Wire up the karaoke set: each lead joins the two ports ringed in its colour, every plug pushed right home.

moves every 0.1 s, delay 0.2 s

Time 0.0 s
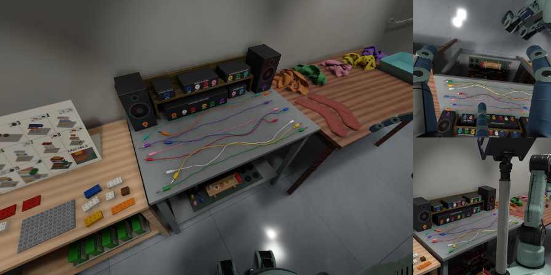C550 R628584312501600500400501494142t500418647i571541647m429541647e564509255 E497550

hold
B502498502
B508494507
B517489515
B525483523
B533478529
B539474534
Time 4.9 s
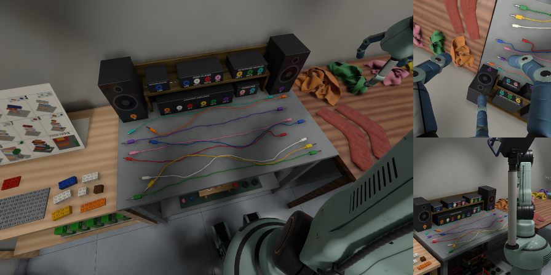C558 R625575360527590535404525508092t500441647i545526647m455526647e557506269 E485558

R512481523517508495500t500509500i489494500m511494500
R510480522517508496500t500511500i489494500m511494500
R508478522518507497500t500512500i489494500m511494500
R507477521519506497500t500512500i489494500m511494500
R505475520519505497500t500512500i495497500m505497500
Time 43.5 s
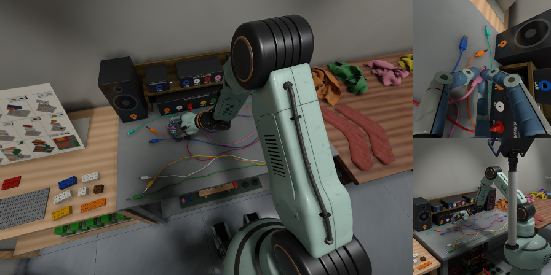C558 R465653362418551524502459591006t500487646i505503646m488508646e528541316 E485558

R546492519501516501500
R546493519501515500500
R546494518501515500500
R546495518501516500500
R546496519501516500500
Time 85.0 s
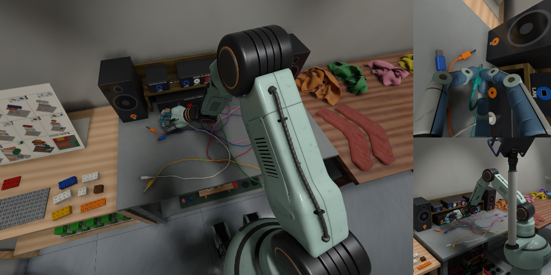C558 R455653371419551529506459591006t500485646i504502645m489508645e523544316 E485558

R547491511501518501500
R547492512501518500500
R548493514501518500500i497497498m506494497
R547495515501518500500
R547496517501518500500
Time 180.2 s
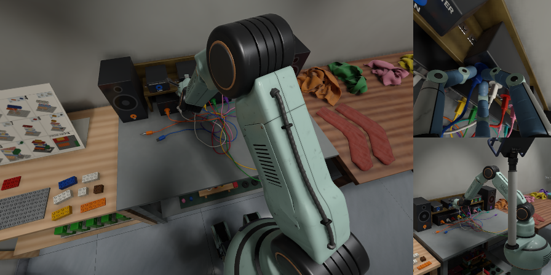C558 R478635409483545588584460537014t500481645i507503644m484511645e517539309 E485558

Rt500498501i505503501
R501497497m499500500
R502492491
R503488487500496500500
R503487485499490500500
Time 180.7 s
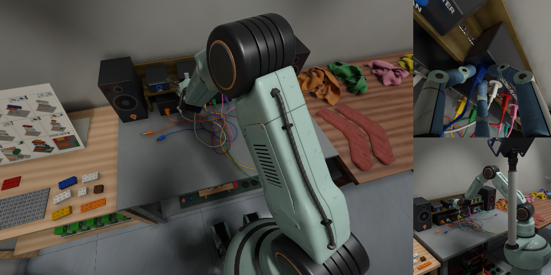C558 R478635408483545588584460537024t500479646i518510646m483510646e517538309 E485558

R504487485499485500500
R504488484499483500500
R502491483499482499500
R499492482499481499500
R497496482499481500500
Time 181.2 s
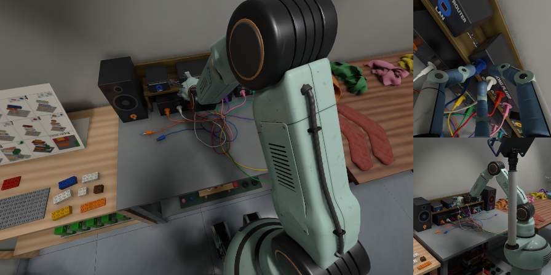C558 R479628400467546582575460553025t500479647i518510646m482510646e525529304 E485558

R496500482499481500500
R494503482499481500500
R492506484499481499500
R491510485499480499500
R491512486499480500500
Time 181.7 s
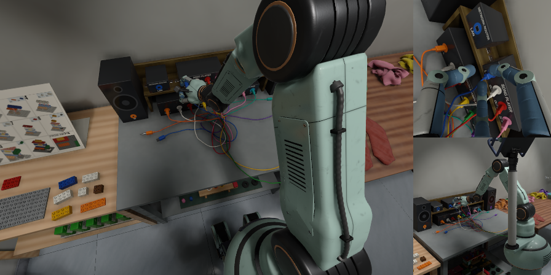C558 R477627390441548566552460576025t500479647i518510646m482510646e532526303 E485558

R491513488500481500500
R492514488500481499500
R492515489499481499500
R493515490499481499500
R494516490500481499500
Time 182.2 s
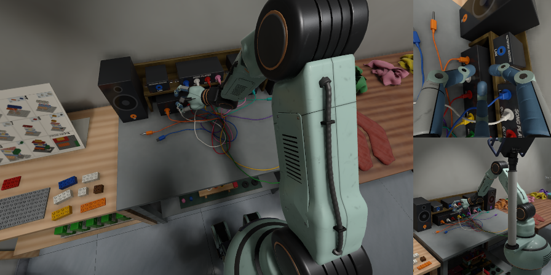C558 R472633381423549540521460589025t500479647i518510646m482510646e534531309 E485558

R494517490500481499500
R493517491500481499500
R494517492500481499500
R495517492500481500500
R494518493500481500500
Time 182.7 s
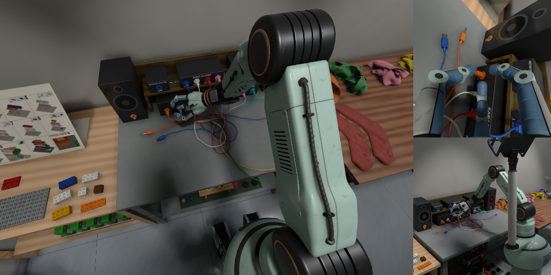C558 R468642375415551511487460591025t500479647i518510646m482510646e534541318 E485558

R493518494500482499500
R493518494500481499500
R492518495500482499500
R491518496501482499500
R490516497501483500500
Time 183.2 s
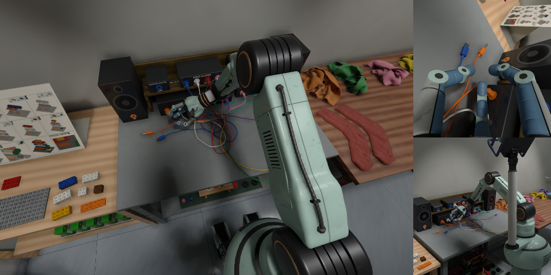C558 R465652370418553480455460580025t500479647i518510646m482510646e531555326 E485558

R491514498500485500500
R492513499500487500500
R493511499501489500500
R496507499501493500500
hold
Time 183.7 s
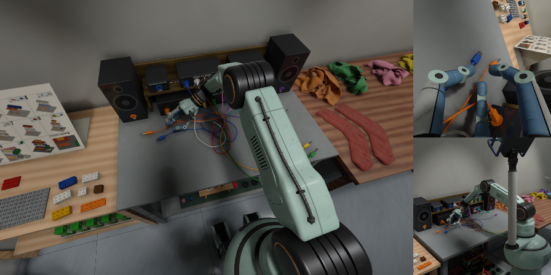C558 R460661368428554456433461562025t500479647i518510646m482510646e526572331 E485558

R499500500
R499500500500500500500
R500500500
hold
R497500498
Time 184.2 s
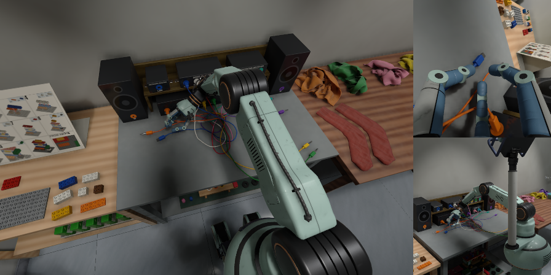C558 R459663368431555452429460558025t500479647i518510646m482510646e524577332 E485558

R491500494
R485501490
R480503487
R481508487
R485513490
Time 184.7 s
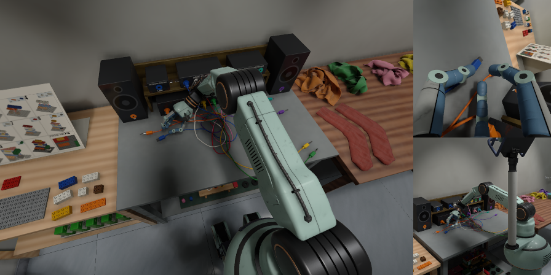C558 R455663365431555452429460558025t500479647i518510646m482510646e522576331 E485558

R491516494
R496515497
R499512499
R500509500
R500506500
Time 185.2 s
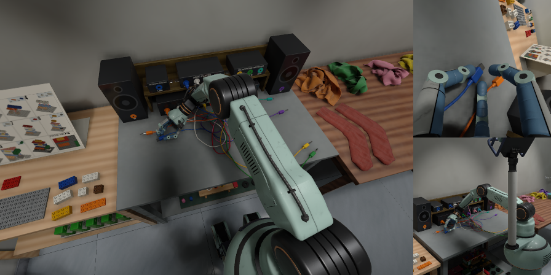C558 R449670361431554452429460558025t500479647i518510646m482510646e518579330 E485558

hold
hold
R500503500t500504500i496498500m503497500
R500504500
Rt500504501i496498500
Rt500498501i496498500m498499501
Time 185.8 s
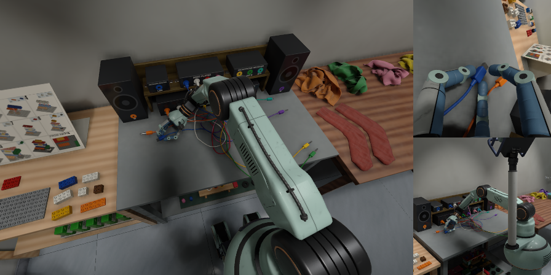C558 R449672361431554452429460558023t500481646i518510646m484511646e517581330 E485558

Ri496498500
Ri496498500
Ri496497500
Ri496497500
Ri495497500
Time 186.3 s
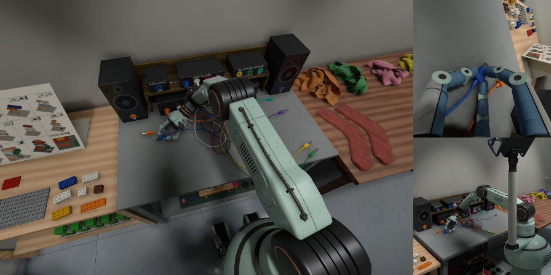C558 R449672361431554452429460558015t500484646i512507647m486510646e517582331 E485558

Ri495498500
R500501500500501500500i495497500
R500496499500504500500t500499500i498499499m499498500
R500489499500508500500t500503499i495497496m504496498
R500484500500512500500t500507497i492495494m509494495
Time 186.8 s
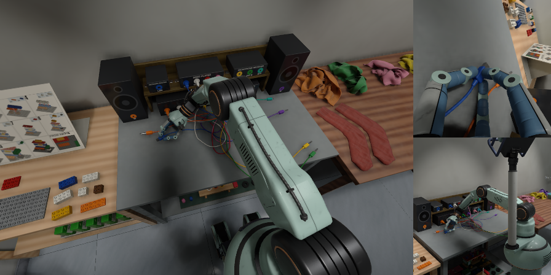C558 R449672361430554453429460558011t500483646i506503647m486510646e518581330 E485558

R501483500500515500500t500504499i496498498m506496498
R501483499499517500500t500504499i496498498m505496498
R501482499499518501500t500505498i495498497m506496497
R501482500500518501500
R501483501500517500500
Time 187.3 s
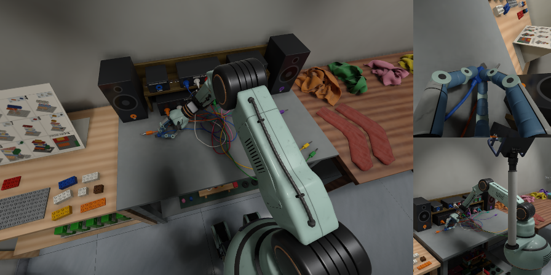C558 R449665361421554470445460574008t500484646i503501645m487509646e520566327 E485558

R501484501500517500500
R500484502500518500500
R500484503500518501500
R501484504500518501500
R501484505500518500500
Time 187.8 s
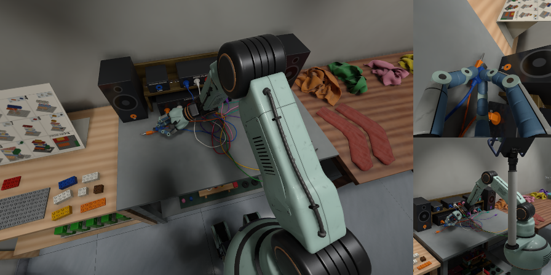C558 R449655362415553499474460588007t500484646i503502645m487509646e522550320 E485558

R499485507501518500500
R499486508501518501500
R498487509500518501500m506495497
R498487510500518500500i496497498
R498487510501518500500i496497497
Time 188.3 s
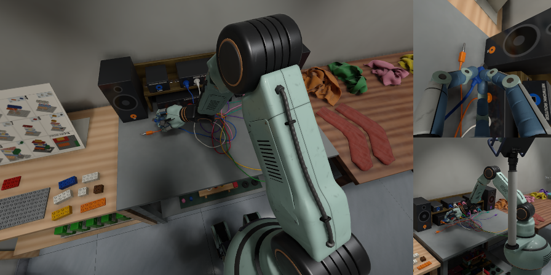C558 R449647366419551528506459591007t500484646i503502645m487509646e521539312 E485558

R499488511501518500500
R499489511501519500500
R499488512501519501500t500505498i494497497m507495496
R499489512501518501500t500506497i494497496m508494495
R499491513501518500500t500505498i495497497m507495496
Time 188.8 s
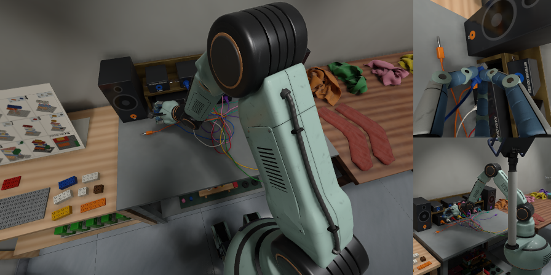C558 R449640373433550554536459583007t500484646i503501645m487509646e517533304 E485558

R499492515501519500500t500506497i494497496m508494496
R499494516501519500500t500507497i493496496
R499496516501519500500
R499498515501518500500
R499499515501517500500m509494495
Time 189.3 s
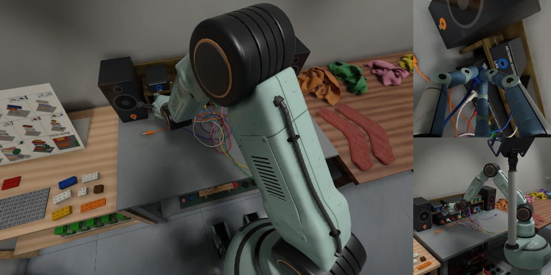C558 R448635381454549574563458566007t500484646i503501645m487509646e512533300 E485558

R499500515501515500500
R498501515500513500500t500506498i495497497m508494496
R497503515500507500500t500505498i496498497m507495496
R498503515t500504499i496498498m506495497
R499502510t500504498
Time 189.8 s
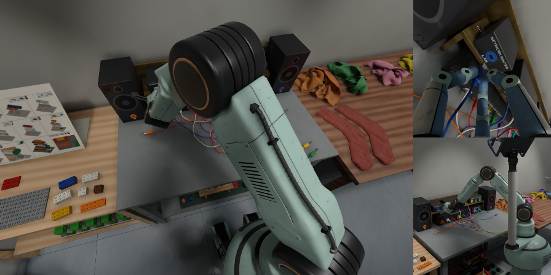C558 R448634389478548585579458545007t500484646i503501645m487509646e504538300 E485558

hold
hold
hold
R500500502
R501500504500501501500
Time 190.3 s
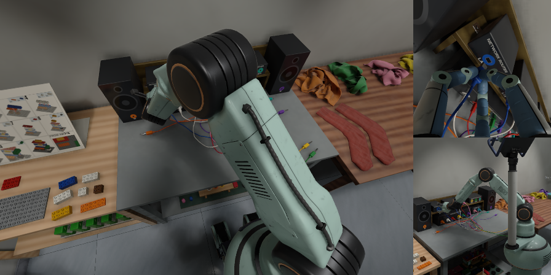C558 R447635394479548585580458543007t500484646i503501645m487509646e503541302 E485558

R500500506
R499500508500501502500
R498500508
R498500507
R499500506
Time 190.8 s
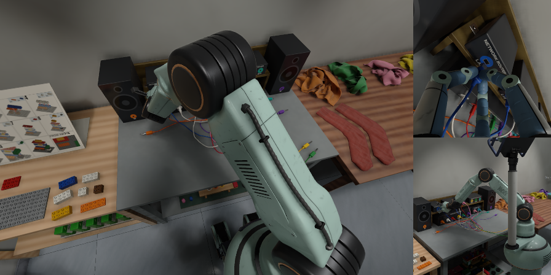C558 R447635396479548586581459542007t500484646i503501645m487509646e503542303 E485558

R499500505
R499500503
hold
hold
R500500502t500506498i495497497m507494496
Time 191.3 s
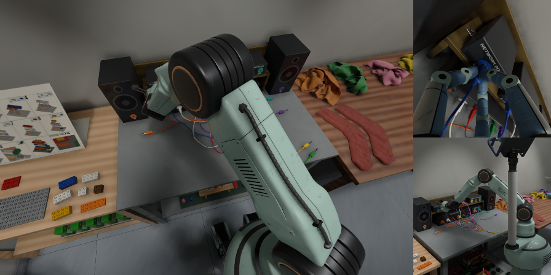C558 R447635399479547586581460542007t500484646i503501645m487508646e503543304 E485558

R499500504t500510496i490495493m512492493
R499501505t500511495i488494492m514491492
R499501505
R499501505t500512494i487492491m517489490
R499502506t500514493i486491489m519488488
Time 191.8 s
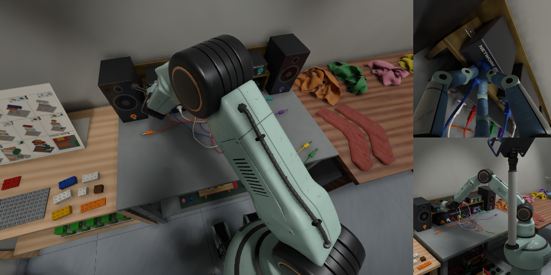C558 R446635400479547586581460542006t500485646i502501645m487508646e503544304 E485558

R499502506t500515492i484490487m520487486
R499502505
R498502506
R498503506i484491488m520488487
hold
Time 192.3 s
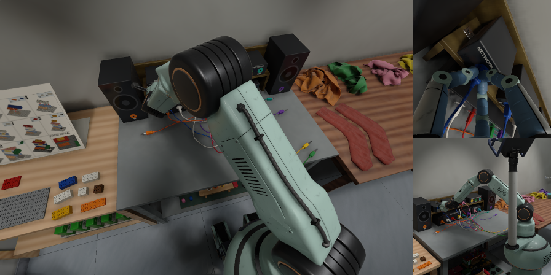C558 R446635402479547586581460542005t500485646i501500644m487508646e503545305 E485558

hold
R499502502t500508496i492495494m511494494
R500501499t500499500i500499500m500499500
R500500498t500498500i502501500m498501500
Rt500496500i503502500m496501500
R500500498t500494500i511507500m495502500
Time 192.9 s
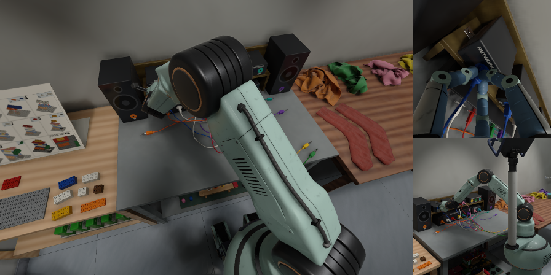C558 R446635401479547586581460542007t500484646i502501645m486509646e503544305 E485558

R501500497t500494500i514508501m494503500
Rt500499501i512507502m497501501
Rm500500501
Rm502499500
Ri502501501
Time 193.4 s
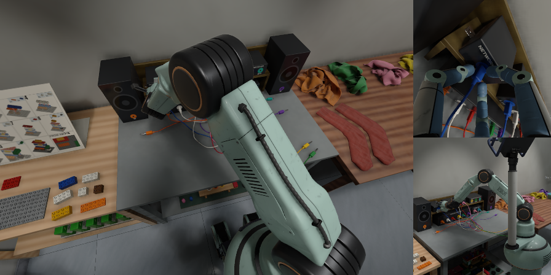C558 R446635400479547586581460542026t500478646i515509646m480511647e503544304 E485558

R500500499
R501496495
R502491490500499500500
R504489487500495500500
R504490486500489500500
R504492485500485500500
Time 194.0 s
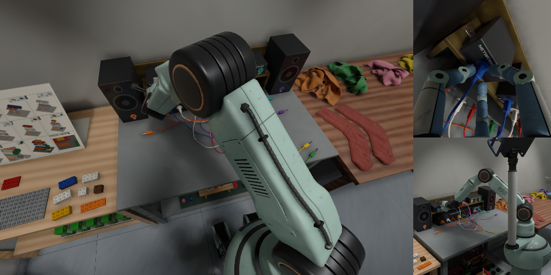C558 R447633398479547585581460542025t500479647i518510647m482510646e504541303 E485558

R505494483499483500500
R505498481499482499500
R504501480499482499500
R503505481499483500500
R502507482499482500500
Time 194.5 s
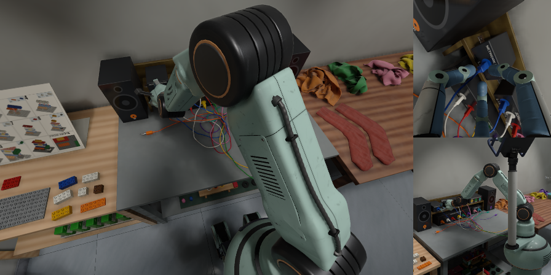C558 R449629389457548576566459563025t500479647i518510647m482510646e513532300 E485558

R502509483499482499500
R503510484499482499500
R502511484499482499500
R501513485499482499500
R501515486499481500500
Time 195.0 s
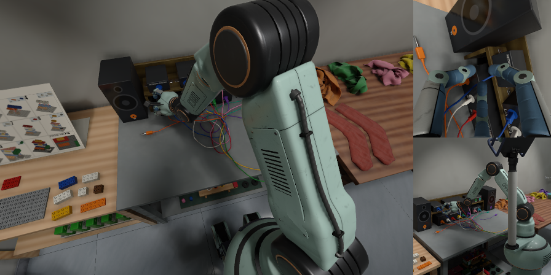C558 R450634378435550558542460581025t500479647i518510647m482510646e519531303 E485558

R500515488499481500500
R499517491500482499500
R499518493500482499500
R498519495500482499500
R497520497500482499500
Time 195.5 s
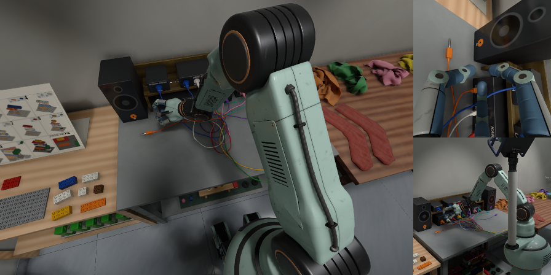C558 R450642371421552533511460591025t500479647i518510647m482510646e522536310 E485558

R496520500499482500500
R495520502499482500500
R494520503500483499500
R494519503501483499500
R495516503501485499500
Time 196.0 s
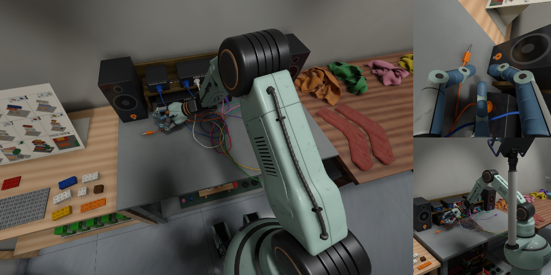C558 R448653369415553504480461590025t500479647i518510647m482510646e522550320 E485558

R496514503500487499500
R496512503500489500500
R497510503500491500500
R498506501
hold
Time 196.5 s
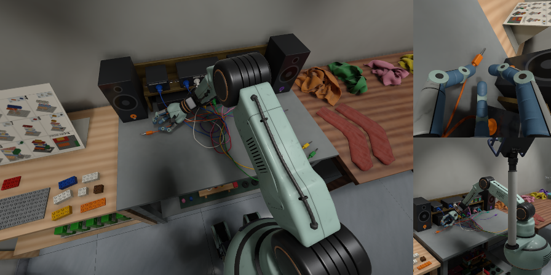C558 R445661370418554482456460580025t500479647i518510647m482510646e520565327 E485558

hold
hold
R493500499500499500500
R485500497
R479502495
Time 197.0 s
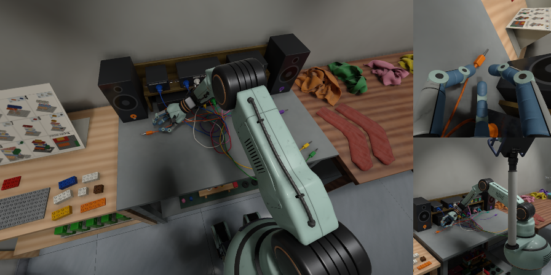C558 R445663370419555478452461579025t500479647i518510647m482510646e519567327 E485558

R476504494
R479509495500499500500
R485514497
R492515498
R497514499
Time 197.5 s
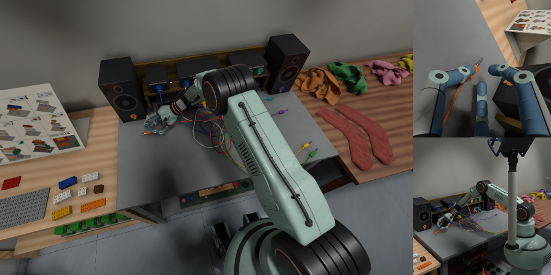C558 R434665368419555477451461578025t500479647i518510647m482510646e514571326 E485558

R500511500
R500508500
hold
hold
hold
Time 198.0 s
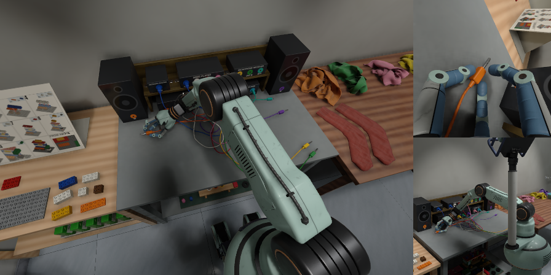C558 R432672367419555477451461578025t500479647i518510647m483510646e512577327 E485558

R500503500t500505500i495498500m503497501
R500505500
Rt500505500m503497500
Rt500499500i495497499
R500503500i495497500m499498500
hold
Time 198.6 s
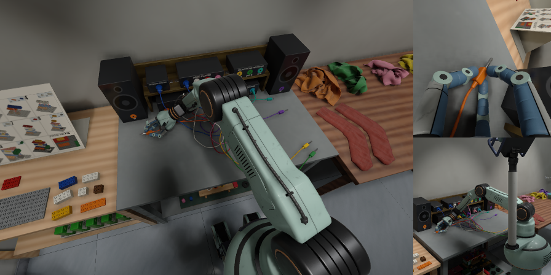C558 R432672367419554477451460578016t500485646i514508647m487510647e512578327 E485558

Ri496497500
Ri495497500
Rt500500501i497498498m501496499
Rt500503499i494496496m506494497
R500502500500501500500t500506498i491495494m509492495
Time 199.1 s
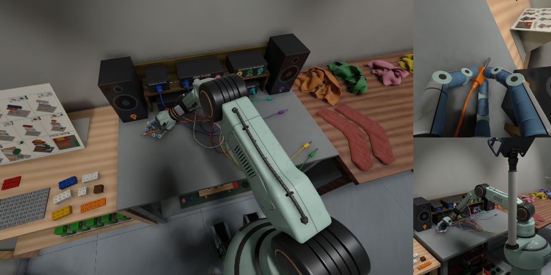C558 R432672367419554477451460578012t500485646i509505648m487510647e512578327 E485558

R499498500500504500500t500506497
R499493499500507500500i492496495
R499489498500511500500t500505497i494497496m506494496
R499488496501514501500t500504498i496498497m505495497
R498488495501516501500
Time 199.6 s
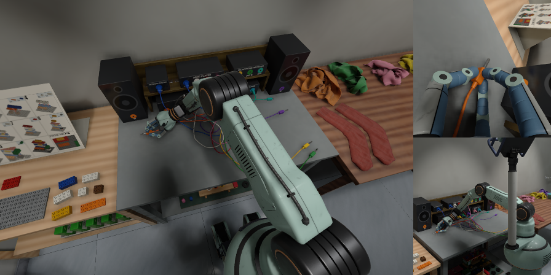C558 R432671367418554482456461581009t500485646i507504646m488509646e512574326 E485558

R497489494500518501500i497498498
R495489493500519500500
R494490491501519500500
R493492491501519501500
R492494491500519501500
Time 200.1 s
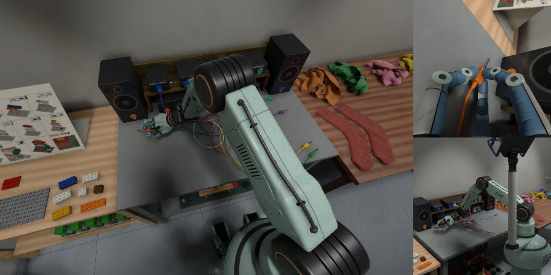C558 R430665365416553508484460590010t500485646i508504646m488509646e510560319 E485558

R491494491501519501500
R490494491501519500500
R489495492501519500500t500506498i495498498m506494497
R489497493501519501500t500505498i496498498m505495497
R488499495501519501500t500506497m506494496
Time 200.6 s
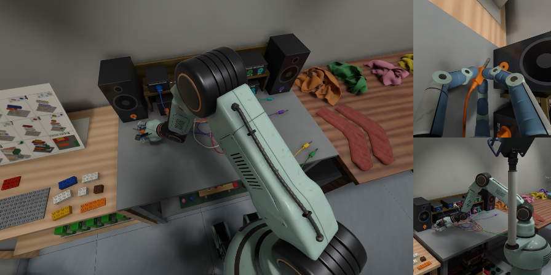C558 R426661360423551538516458589010t500485646i508504646m488509646e502551310 E485558

R487500497501519500500i495497497m508493495
R486501500501520500500t500507497i494496497
R486502503501520500500
R488503506502519500500
R489504508502519501500
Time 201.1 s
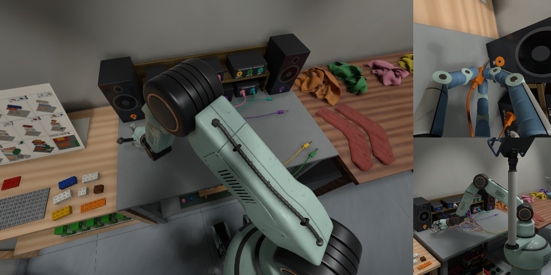C558 R420660359441550563546458578009t500485645i507504646m488509646e491552300 E485558

R491504510501519501500
R492503511501519500500
R493503510502517500500
R494503509502514500500
R495504511501511500500
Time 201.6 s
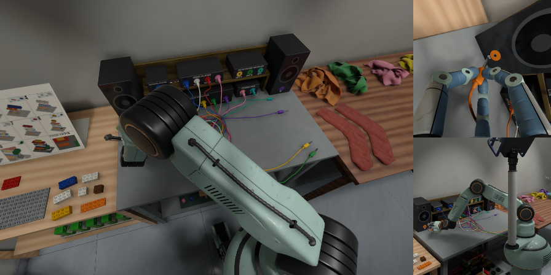C558 R415662363466549580570457556009t500485646i507504646m488509646e481560293 E485558

R495504513500507500500t499504498i498499499m505494497
R497503509
hold
hold
hold
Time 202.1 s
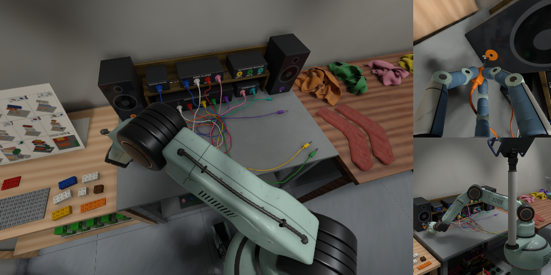C558 R412664369480548586579456543010t500485646i508504646m488509646e477569292 E485558

hold
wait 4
R500501502499502500500
R500501503499505500500
R500501505499506500500
R499500507498507500500
